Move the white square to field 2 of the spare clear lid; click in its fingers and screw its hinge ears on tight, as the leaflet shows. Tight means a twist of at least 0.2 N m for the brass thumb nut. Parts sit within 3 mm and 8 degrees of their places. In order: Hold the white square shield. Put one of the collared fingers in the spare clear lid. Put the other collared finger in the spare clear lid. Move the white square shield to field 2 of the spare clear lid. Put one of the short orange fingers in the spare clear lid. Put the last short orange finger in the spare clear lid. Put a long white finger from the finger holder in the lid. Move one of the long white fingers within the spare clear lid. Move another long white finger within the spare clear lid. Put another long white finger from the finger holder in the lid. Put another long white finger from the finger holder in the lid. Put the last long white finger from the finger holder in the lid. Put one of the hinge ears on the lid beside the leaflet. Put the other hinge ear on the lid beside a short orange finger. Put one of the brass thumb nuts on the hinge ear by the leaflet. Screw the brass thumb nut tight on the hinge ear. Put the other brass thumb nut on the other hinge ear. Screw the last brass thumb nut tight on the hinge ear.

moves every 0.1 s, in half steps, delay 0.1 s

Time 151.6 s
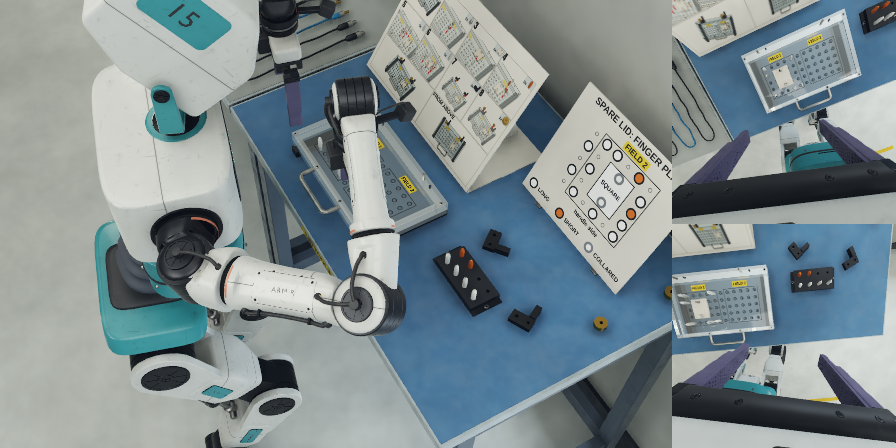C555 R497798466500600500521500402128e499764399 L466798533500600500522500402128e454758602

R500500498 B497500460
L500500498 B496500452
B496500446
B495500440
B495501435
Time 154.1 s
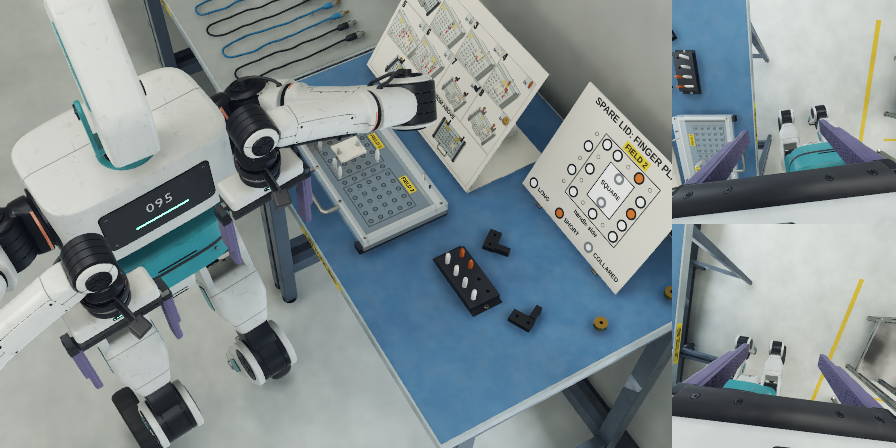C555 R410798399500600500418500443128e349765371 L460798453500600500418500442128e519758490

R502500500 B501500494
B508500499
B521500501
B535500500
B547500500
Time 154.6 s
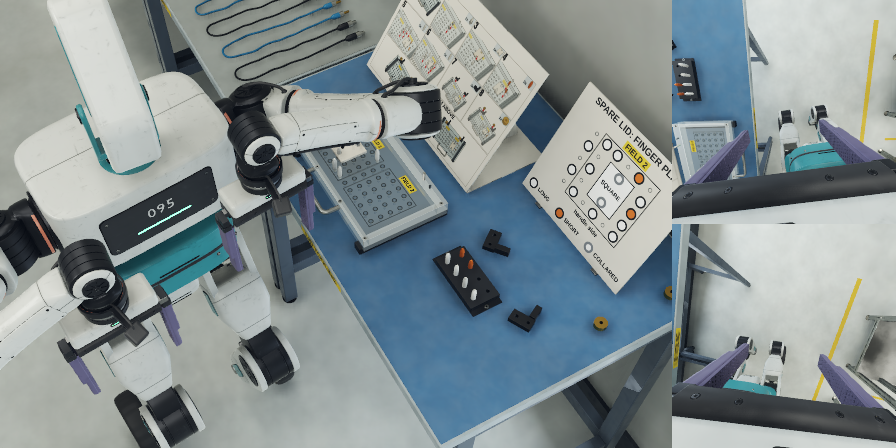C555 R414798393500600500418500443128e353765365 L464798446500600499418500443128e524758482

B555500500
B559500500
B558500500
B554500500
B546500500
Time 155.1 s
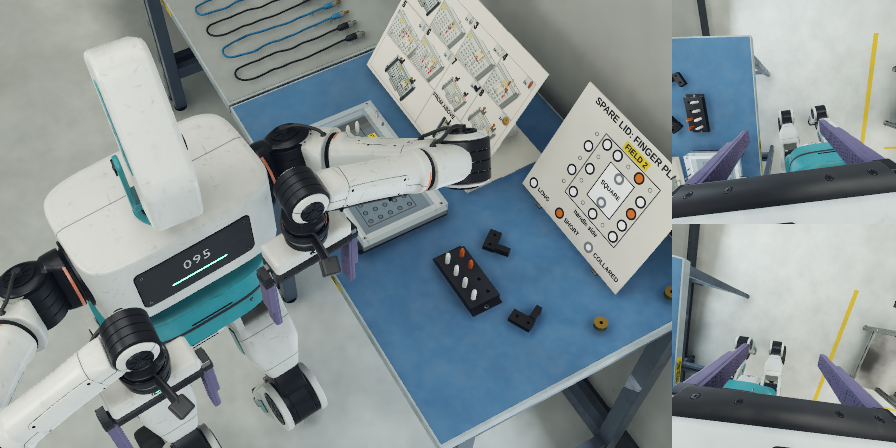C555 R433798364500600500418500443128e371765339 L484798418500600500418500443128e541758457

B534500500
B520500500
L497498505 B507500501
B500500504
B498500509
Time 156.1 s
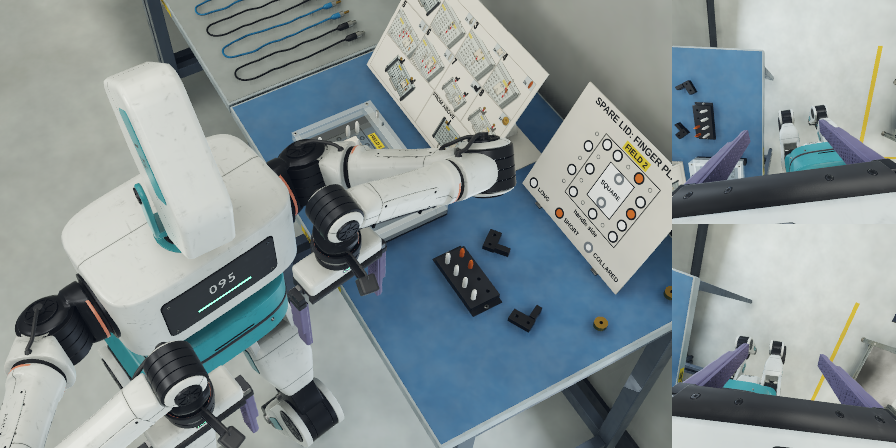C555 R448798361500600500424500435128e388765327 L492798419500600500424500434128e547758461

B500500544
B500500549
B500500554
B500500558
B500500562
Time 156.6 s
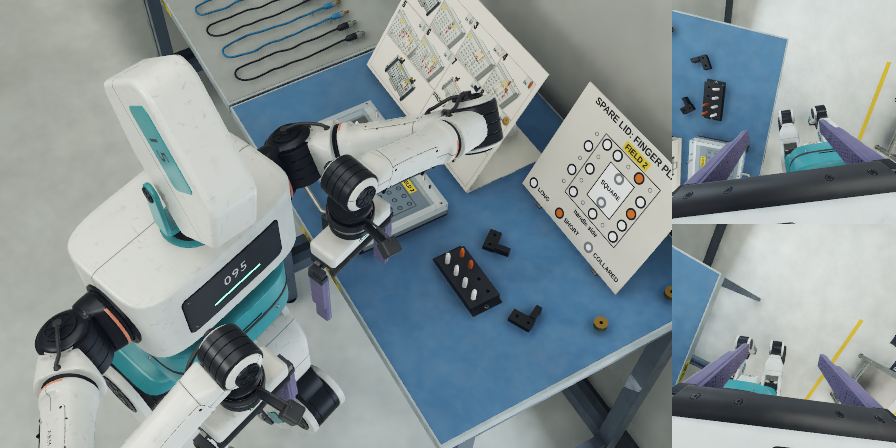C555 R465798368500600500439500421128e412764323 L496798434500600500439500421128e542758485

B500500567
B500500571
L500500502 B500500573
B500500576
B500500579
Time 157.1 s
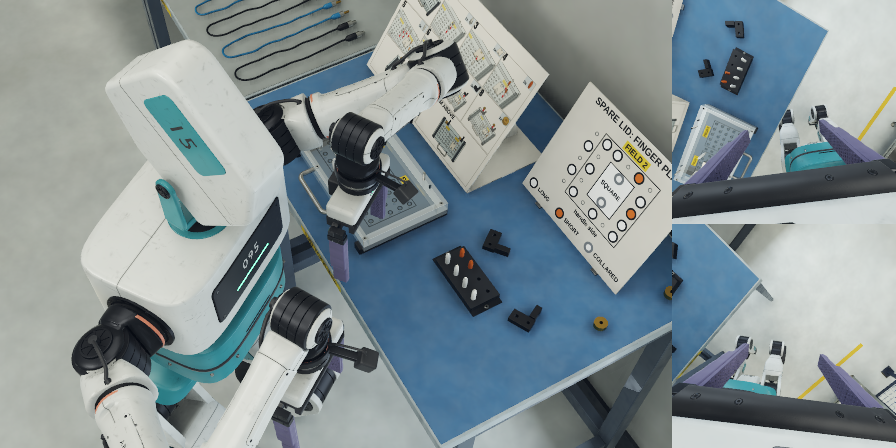C555 R484798381500600500460500408128e447764325 L498798453500600500461500408128e529758516

B500500581
R502500501 B500500582
B500500583
R500500500 B500500584
B500500585
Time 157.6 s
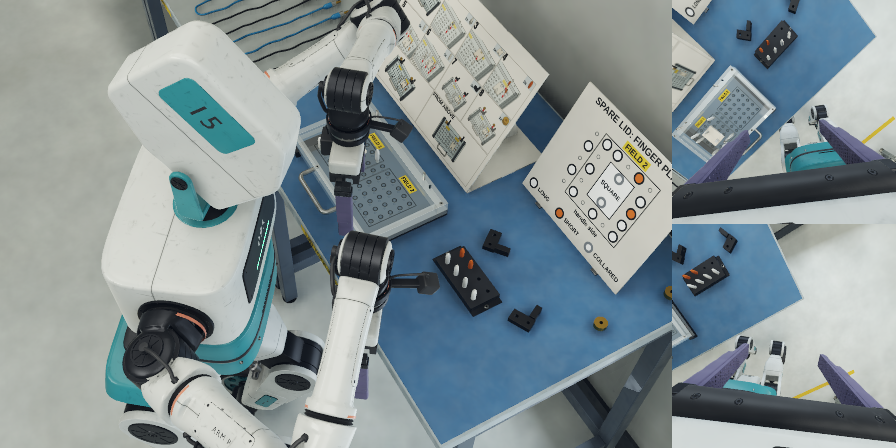C555 R504798407500600500494500400128e485764340 L493798479500600500495500400128e503758546

B500500585
B500500584
B500500583
B500500582
B500500580
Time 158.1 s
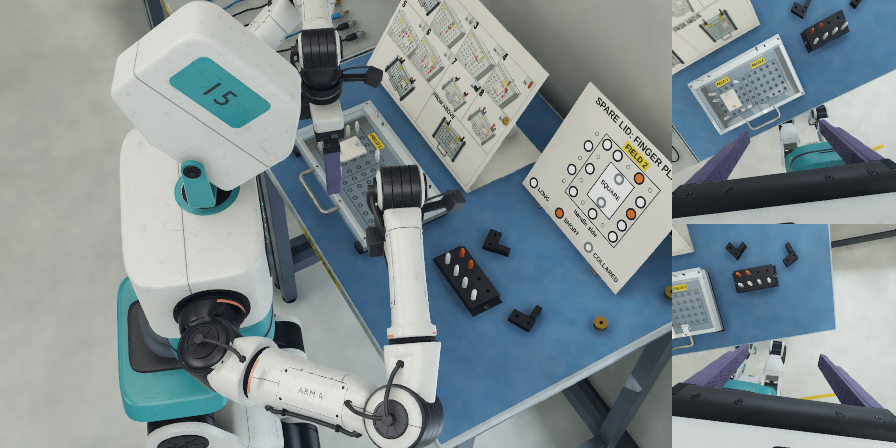C555 R514798435500600500526500403128e517764365 L480798500500600500526500404128e468758567

B500500577
B500500575
B500500572
B500500569
B500500565
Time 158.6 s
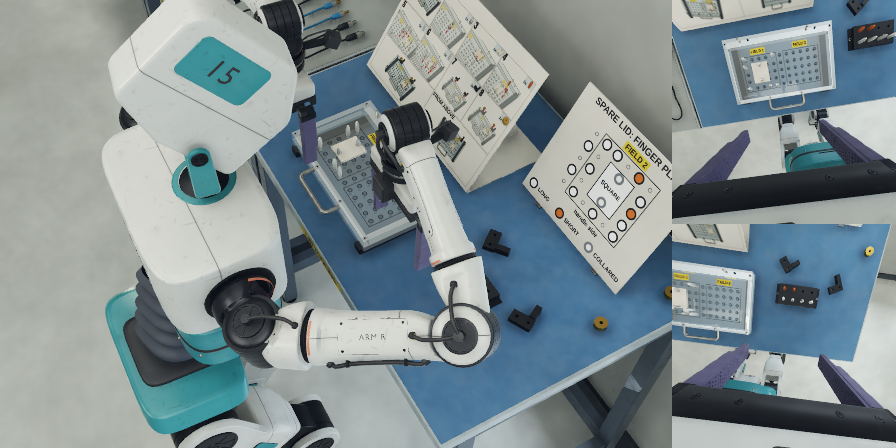C555 R514798461500600500552500414128e537764395 L464798514500600500552500414128e434758575

B500500561
B500500556
B500500552
B500500547
R500500498 B500500542
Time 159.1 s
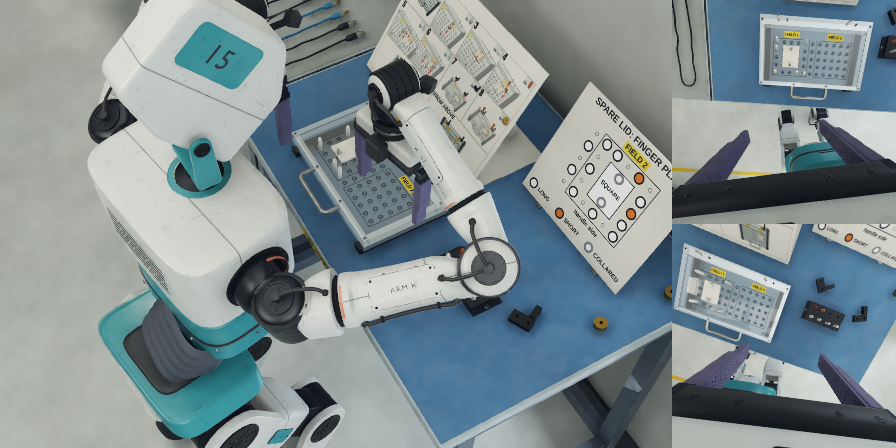C555 R511798478500600500567500425128e546764421 L452798521500600500567500426128e407758575

L502500500 B500500536
B500500531
B500500525
B500500519
B500500513
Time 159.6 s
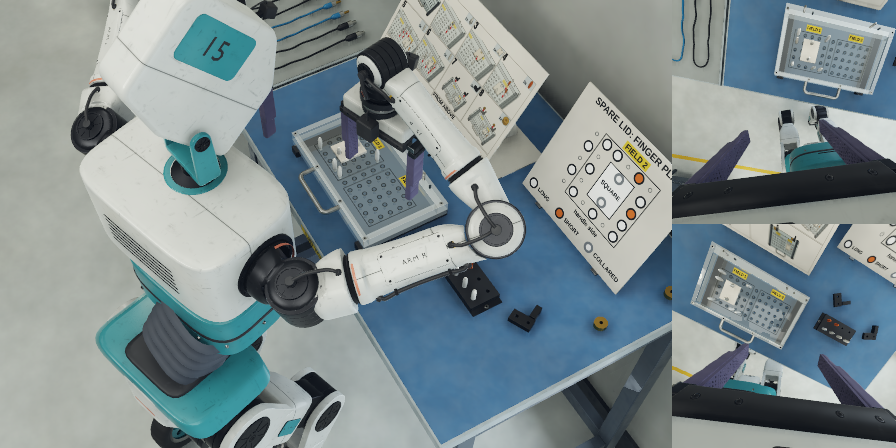C555 R507798488500600500575500434128e549764434 L443798524500600500575500434128e394758572

R501500498 B500500507
hold
hold
hold
hold
R516520490500508500500e505498468 L522512505500504500460e503492497
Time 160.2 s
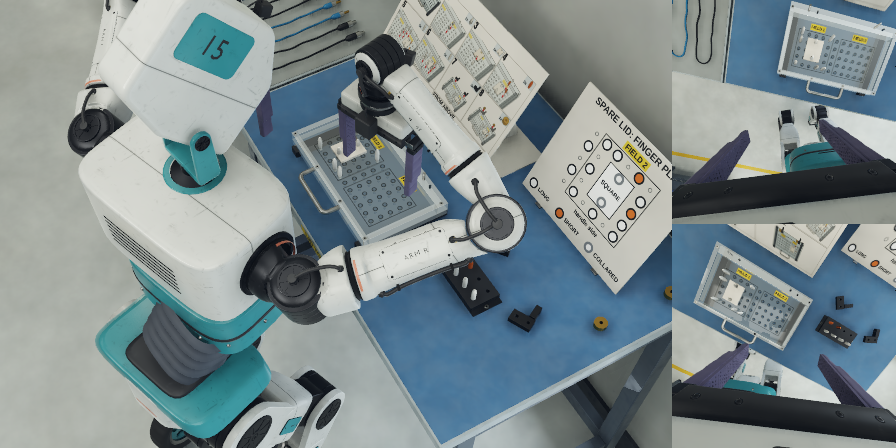C555 R507798488500600500575500434128e549765435 L443798524500600500575500434128e393758572

R536542479500518500500e509496434 L546526512500510500460e508482492
R552560469500528500500e508500412 L568536517500514500460e525490494
R560568465500532500500e508512410 L579542522500518500500e545510498
R560568465500530500500e506530421 L586548525500520498500e559522496
R556564468500528500500e505538433 L590550524501518498460
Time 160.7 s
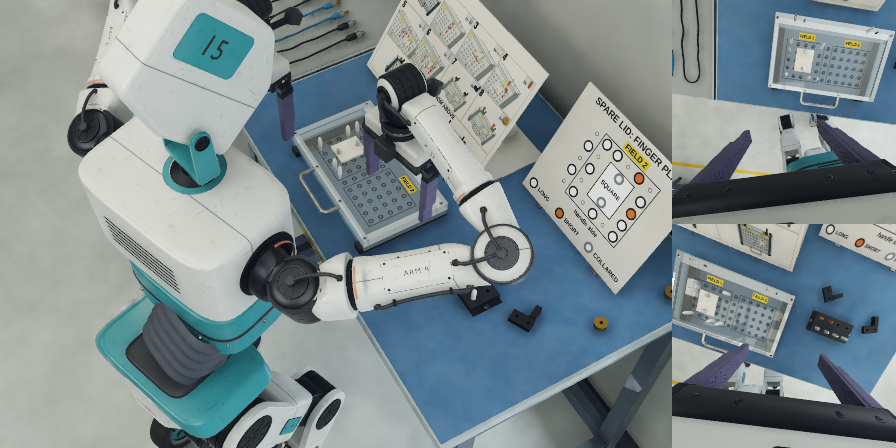C555 R519812481500600500559500419128e551767415 L459806528499600499567500426100e402759571

R542550476500522500500 L590550524501518498465
R527532483500516498500 L590550524501520498500
R514514490 L588550524500520498500
R505504497 L586550523500518498500
R500500500 L572554518501514498500
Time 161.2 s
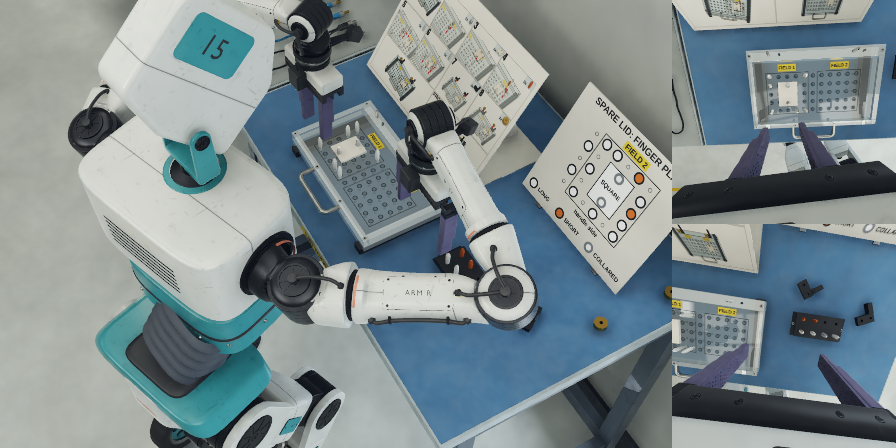C555 R527822476500600500546500411128e551772407 L483820534499600499552500415055e419767567

L555558514501512498500
L531550509
L511538504
L502520500
hold
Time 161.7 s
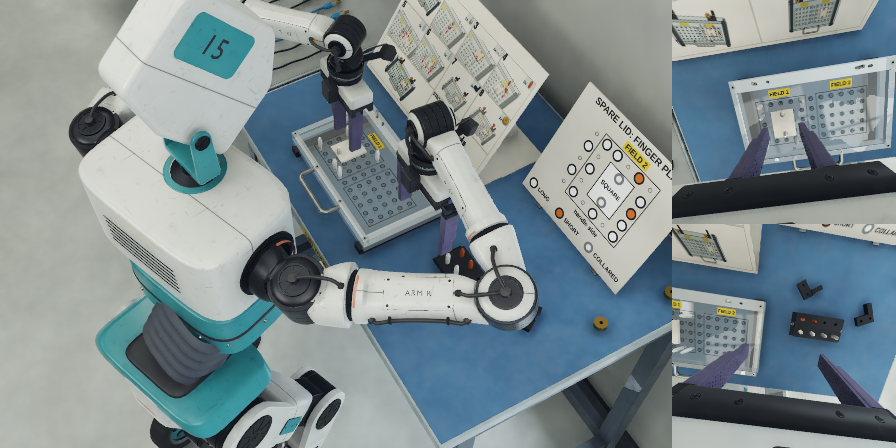C555 R527822476500600500546500411128e551772407 L492833537499600500546500411055e424773566

L500500500
hold
L500502500
L500508500
L500516500
L500522502
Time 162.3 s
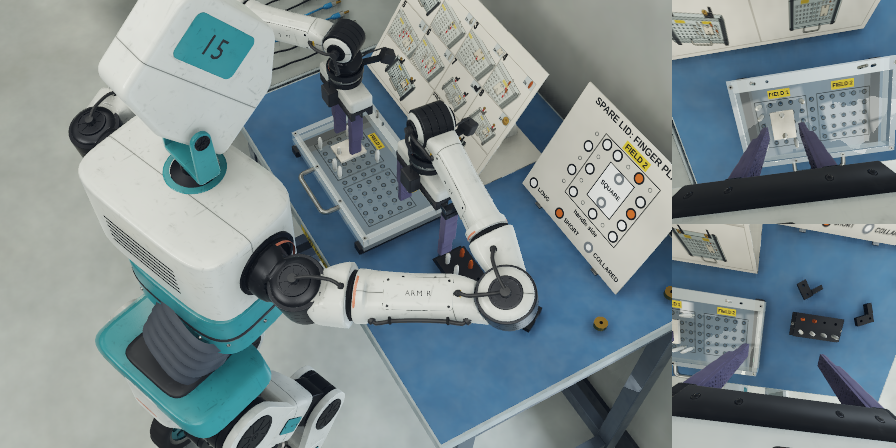C555 R527822476500600500546500411128e551772407 L492834537500600500546500411055e424774566

L502522501
L502522500
L500520500
L500520502
L500518502
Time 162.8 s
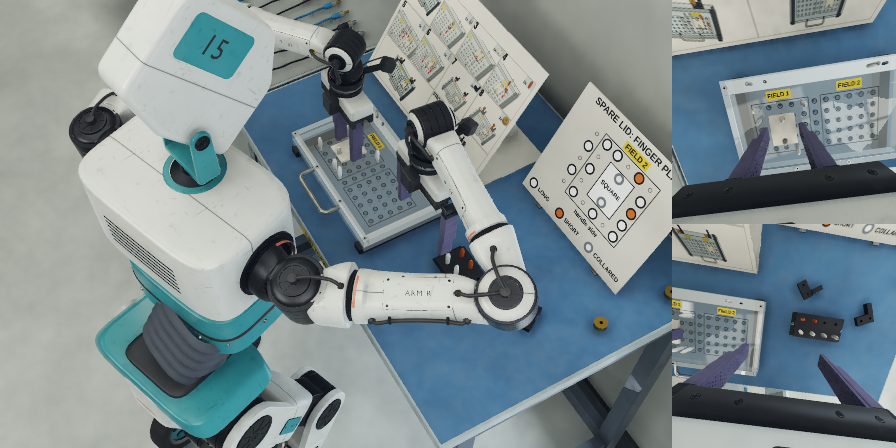C555 R527822476500600500546500411128e551772407 L493841537500600500546500411055e424777566

L500510500
hold
L500500500
L500500500500500500460
L500500500500500500460
L500500500500500500460
hold
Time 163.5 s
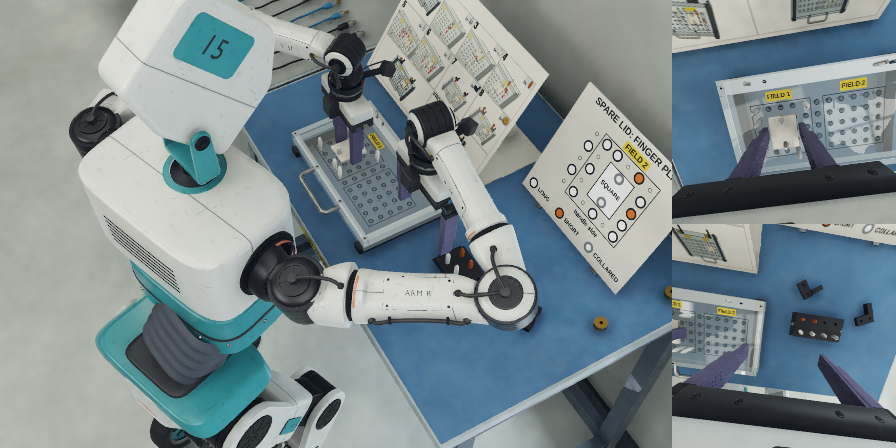C555 R527822476500600500546500411128e551772407 L493842537500600500546500411049e424778566

hold
L500500500500500500490
L500500500500500500490
L500500500500500500490
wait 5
L500482500
L500462500
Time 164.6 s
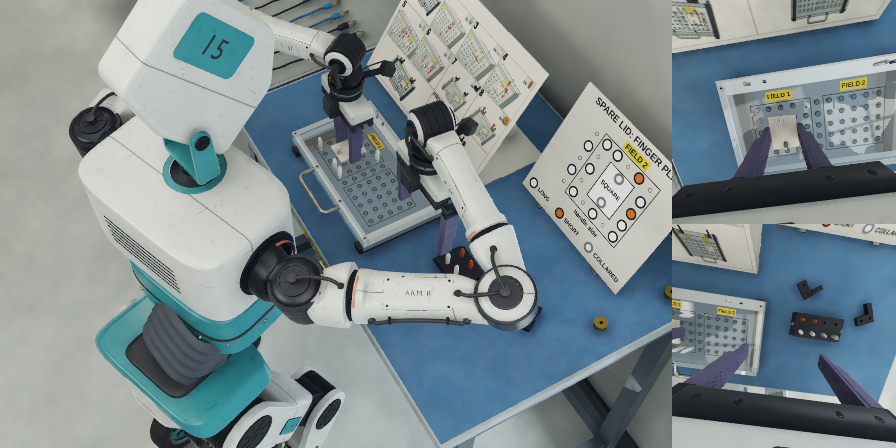C555 R527822476500600500546500411128e551772407 L493839537500600500546500411047e424777566

L496448507
R497500503500500500460 L485448522
R485504524500500500460 L468460549
R470506546500500500460 L453476573
R456510566500500500460 L448484584e432490526
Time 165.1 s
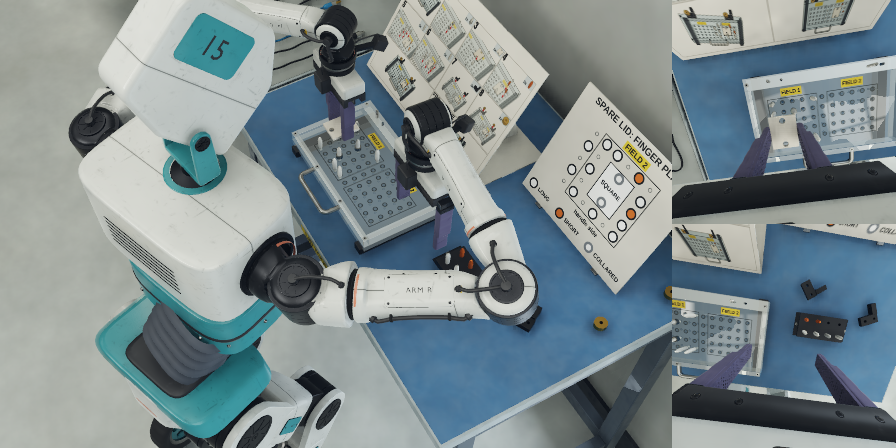C555 R523822483500600500546499411088e552771414 L485829550500600500546500411047e416772570

R448512576500500500460 L446486585
R445512581502500500460e491484594 L446484585
R445512581502500501460e483484594 L446484585
R445510581502500501460e477488594 L446484585
R444512583502500500475 L445484583
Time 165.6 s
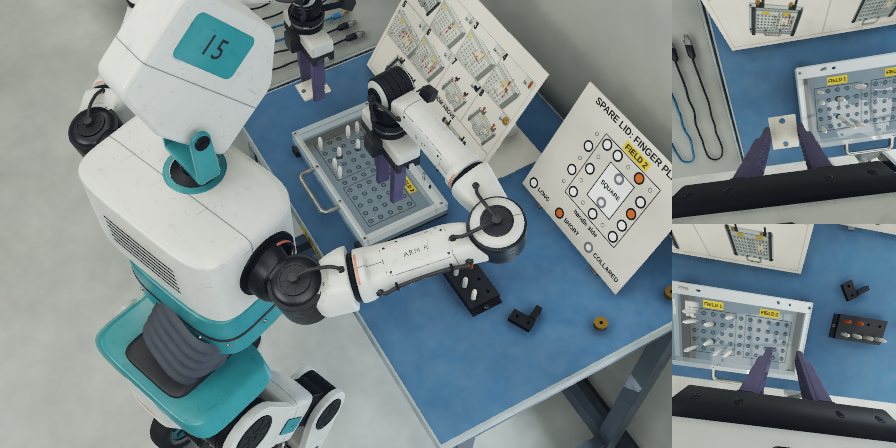C555 R508826505500600500546499411017e549768440 L470825573500600499546499411047e398771575

R444512583 L450486575
R445512581 L458488565
R445512581 L469490551
R447512580502500501500 L479492534
R451514573 L490496517
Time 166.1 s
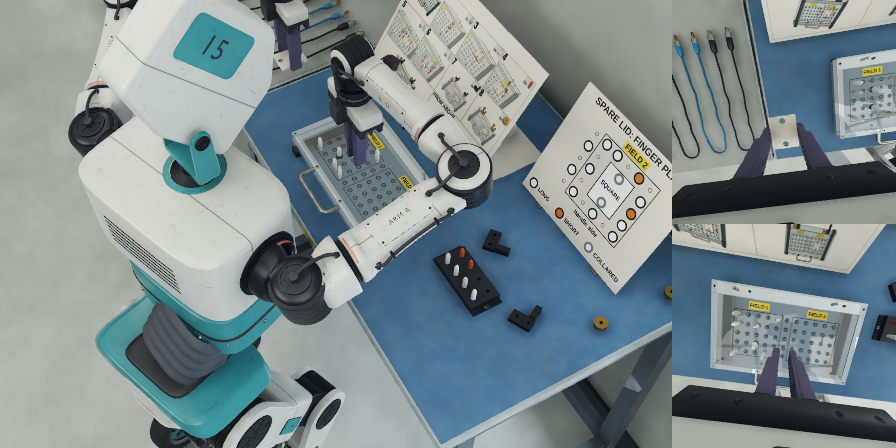C555 R494829525500600499546499411017e537768464 L462822586500600499546500411047e389772576

R459516561
R474522539 L500500500
R490526519
R497518505
hold
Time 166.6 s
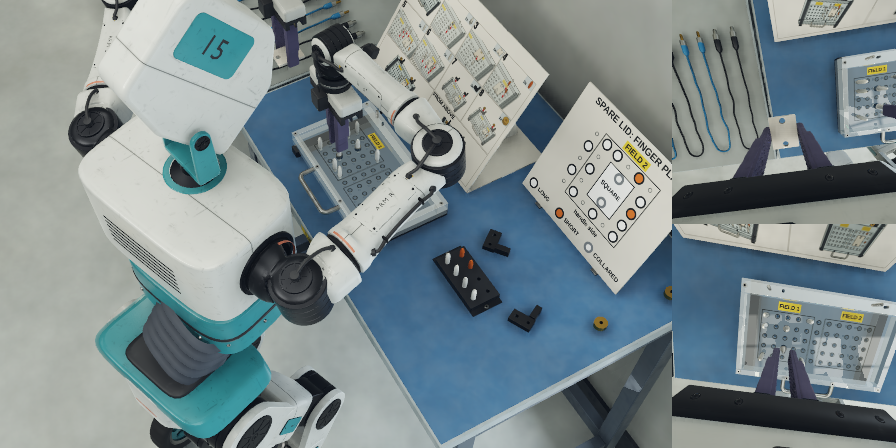C555 R488834534500600500546500411017e531771473 L461822587500600500546500411047e389771576

hold
hold
R500508502
R500516502
R500520500
R502518500
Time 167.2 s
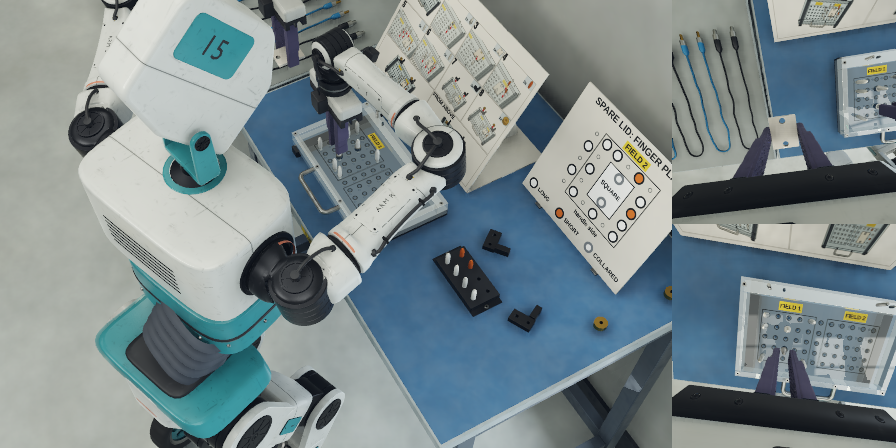C555 R488836535500600500546500411017e531772473 L461822587500600500546500411047e389771576

R502518500
R500518500
hold
hold
R500500502500500500483
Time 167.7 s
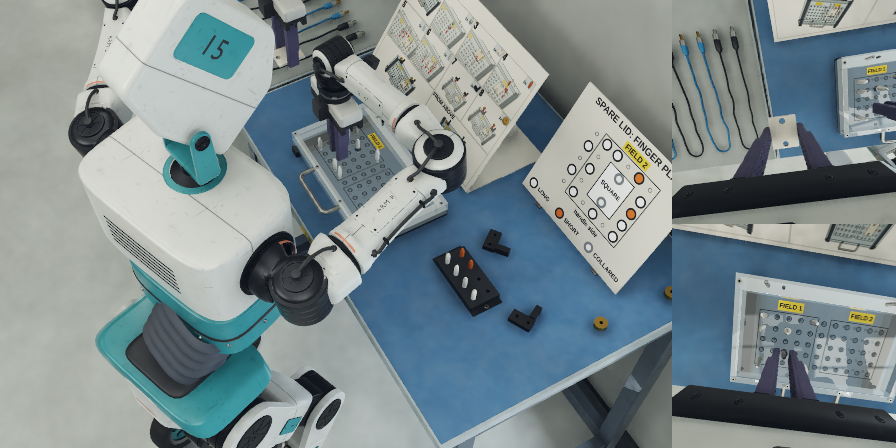C555 R488840535500600500546500411017e531774473 L461822587500600500546500411047e389771576

hold
R500500500
hold
hold
hold
R500480500
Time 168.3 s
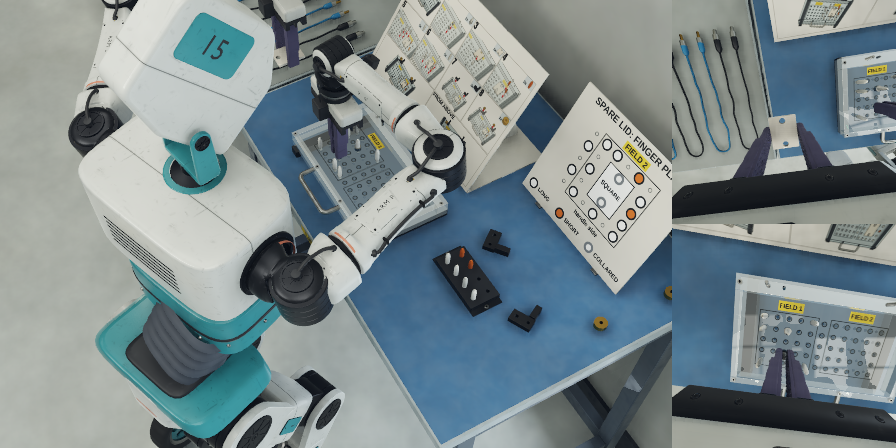C555 R488840535500600500546500411008e531774473 L461822587500600500546500411047e389771576

R500458498e497472497
R504442491
R511438479
R527458450
R543484422
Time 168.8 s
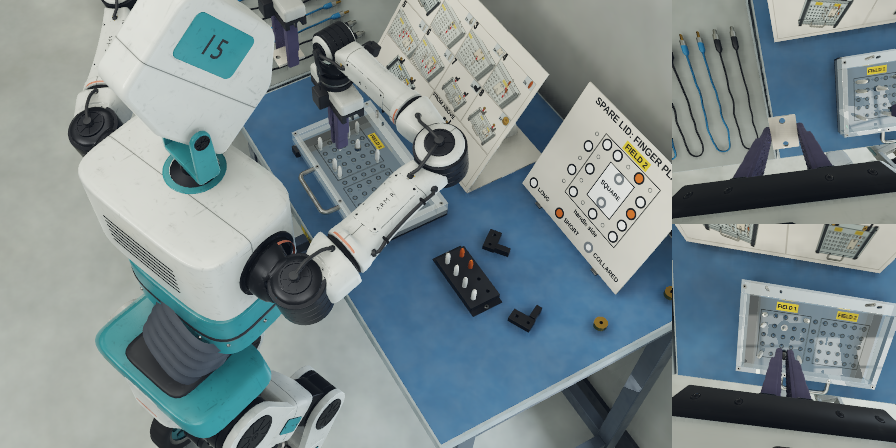C555 R491827529500600501546500411008e534767468 L461822587500600500546500411047e389771576

R548500407
R548504407
R541516421
R533532439
R518544465
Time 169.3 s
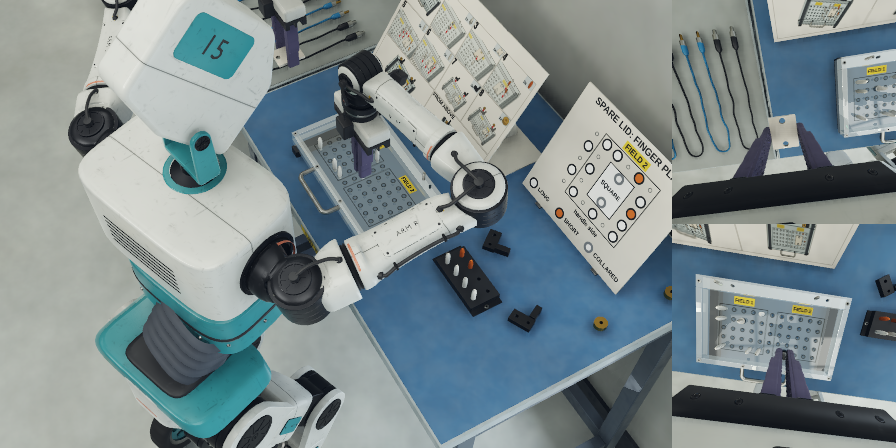C555 R501829509500600501546501411008e547770446 L461822587500600500546500411047e389771576

R505544488e506516490
R500532500
R498520500
R500514500
R502512500
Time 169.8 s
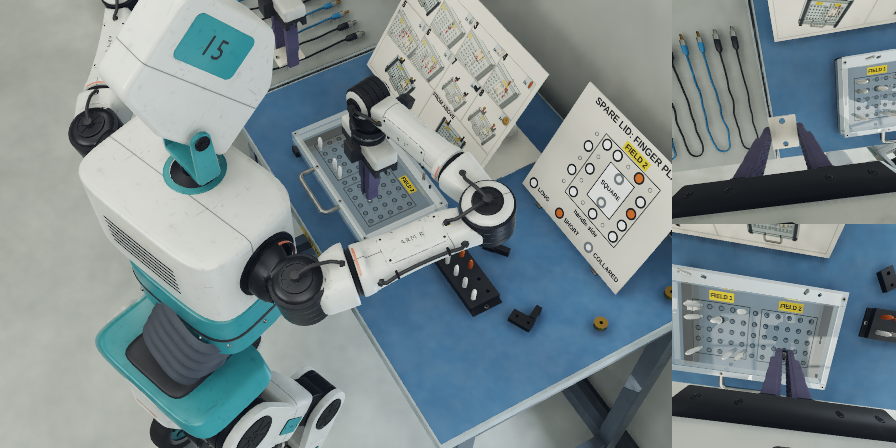C555 R503838506500600500546500411008e548773445 L461822587500600500546500411047e389772576

R502510501
hold
hold
R500508500
R500512500
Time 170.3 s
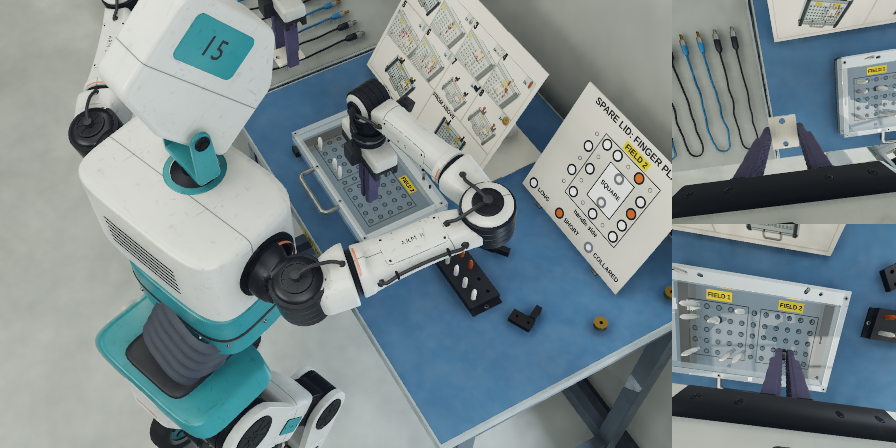C555 R503839506500600500546500411008e548774445 L461822587500600500546500411047e389772576

R500514500
R500512500
R500504500
R500498500
hold
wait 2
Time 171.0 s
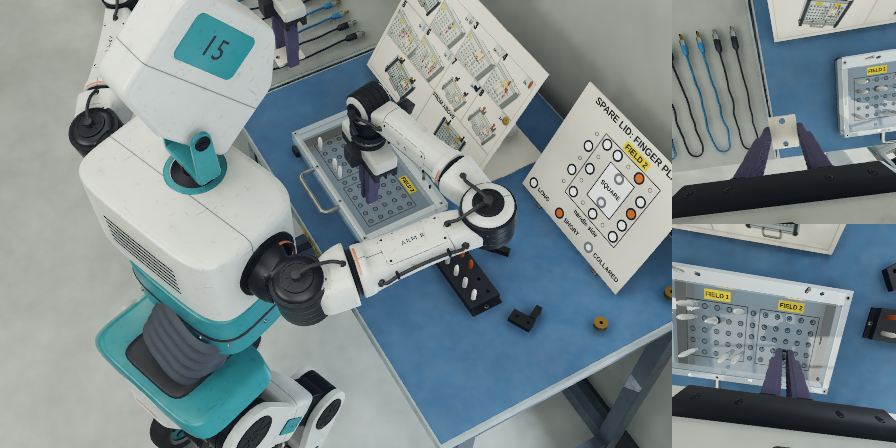C555 R503840506500600500546500411008e548774445 L461822587500600500546500411047e389772576

hold
R500498500500500500514
R500498500500500500507
hold
hold
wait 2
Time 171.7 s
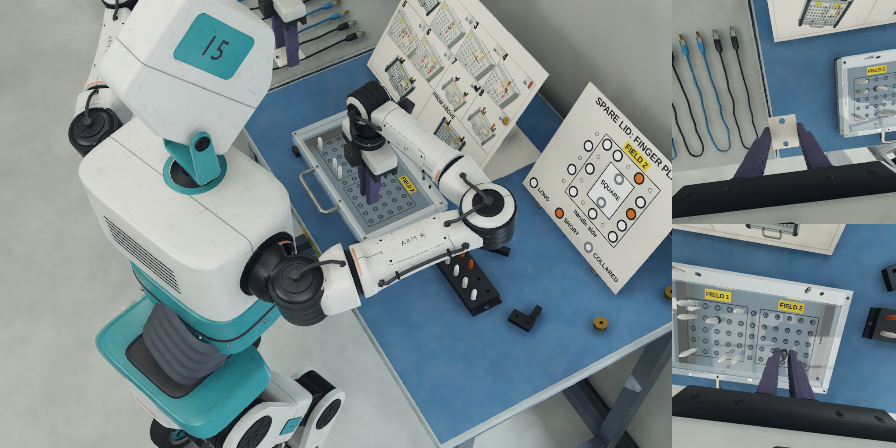C555 R503840506500600500546500411015e548774445 L461822587500600500546500411047e389772576

R500490500
R500474500
R498460511
R495456530
R490466554500500500503
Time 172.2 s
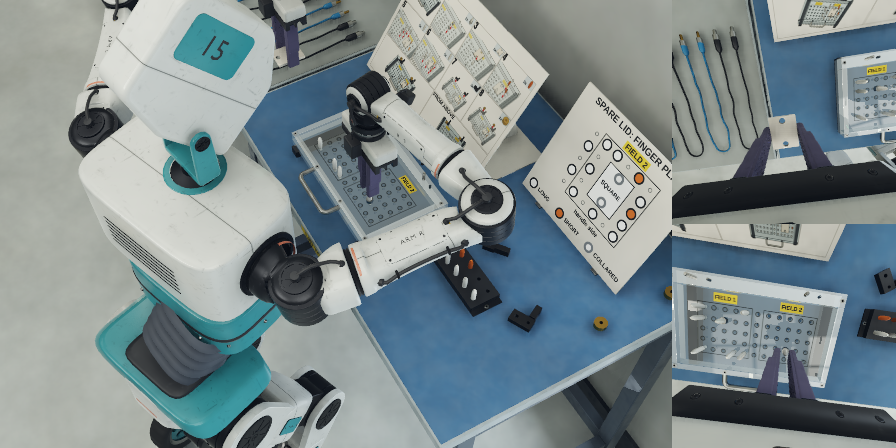C555 R502832510500600500546500411015e547771448 L461822587500600500546500411047e389772576

R487484577
R484496590
R485500594
R486502588
R487506577
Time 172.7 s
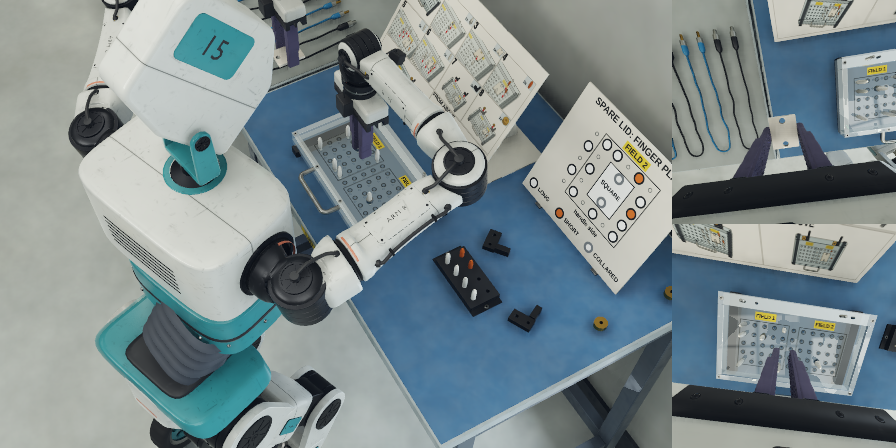C555 R498830534500600499546500411018e536770467 L461822587500600500546500411047e389772576

R491514556
R497524531
R501522512
R501510504
hold
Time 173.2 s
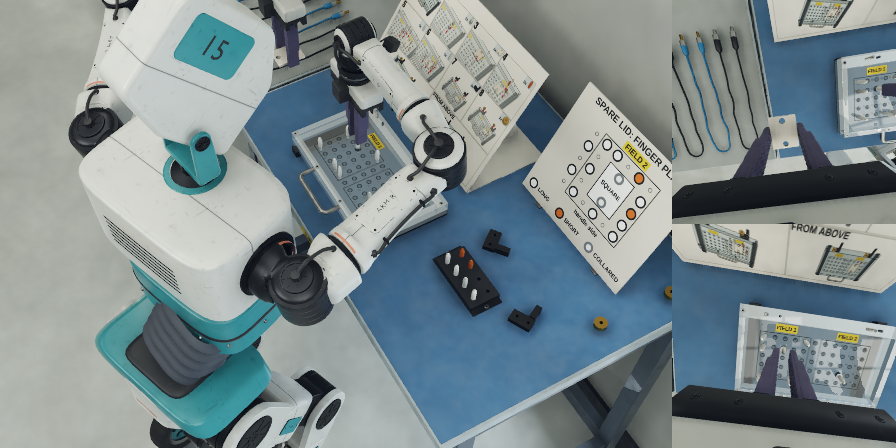C555 R498834540500600500546500411018e531772473 L461822587500600500546500411047e389772576

hold
R500508500
R500516500
R500520500e500504502
R500520500e500504502
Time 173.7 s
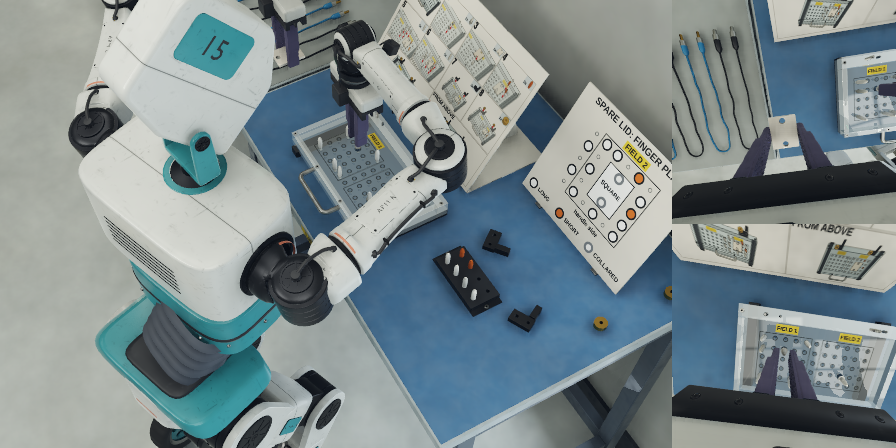C555 R498838540500600500546500411018e531773473 L461822587500600500546500411047e389771576

R498518500e500502500
R500516500e502508500
Re500508502
hold
hold
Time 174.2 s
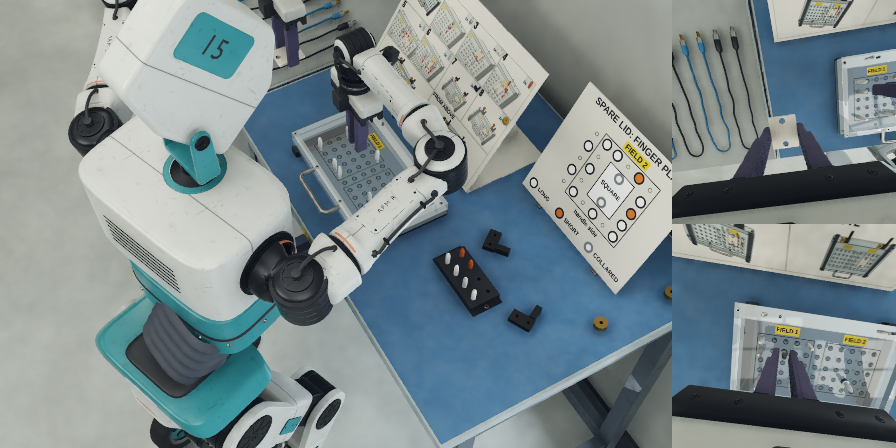C555 R497840540500600500546500411018e532774473 L461822587500600500546500411047e389772576

R500500500500500500482
hold
hold
hold
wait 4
R500480500
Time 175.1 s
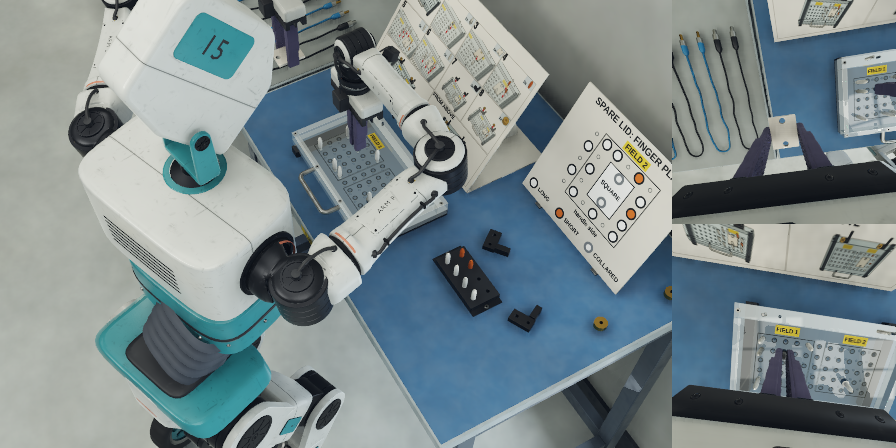C555 R498840540500600500546500411008e532774473 L461822587500600500546500411047e389771576

R500460500
R503442493
R510436479
R527456448
R543486420
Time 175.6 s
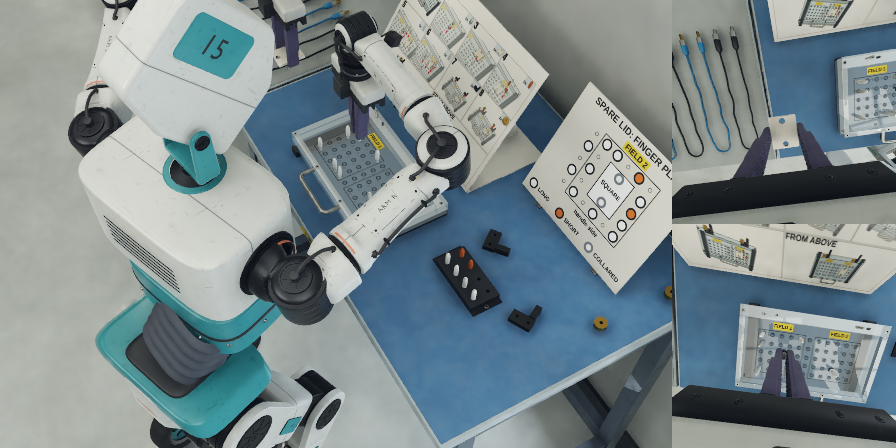C555 R500827534500600501546501411008e535768467 L461822587500600500546500411047e389771576

R550500408
R548504408e550500414
R541516421
R532530437
R518544465
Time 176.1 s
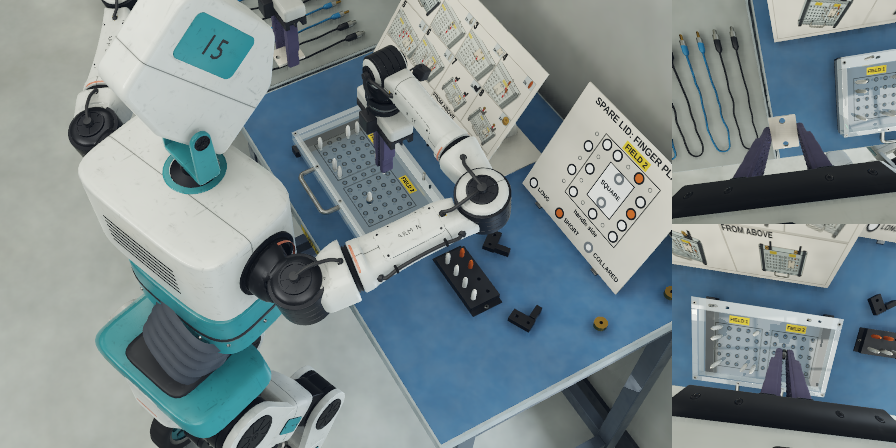C555 R512831511500600501546501411008e547770446 L461822587500600500546500411047e389771576

R505544488
R500534500
R500520500
R500514500
R500512500
